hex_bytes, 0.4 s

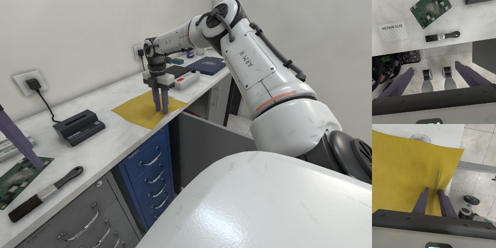R -109 385 601, 0 100 0, 84 0 -55, 31. L -306 224 123, 0 100 0, 55 0 84, 128. Camera 1198, 0 61 79, 100 0 0

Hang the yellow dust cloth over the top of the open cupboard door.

7FC7DA800800800800E84800800800800800800000
